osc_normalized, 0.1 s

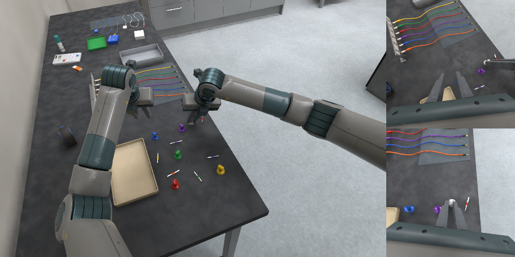R 778 9 29, 40 16 -90, -12 -97 -23, 13. L 794 188 109, 42 -14 -90, -31 -95 0, 34. Camera 143 203 682, 65 -20 -73, -35 -94 -5

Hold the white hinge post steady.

[-0.014, 0.004, 0.078, 0.008, -0.006, 0.067, 1.00, 0.000, 0.000, 0.000, 0.000, 0.000, 0.000, 0.47]
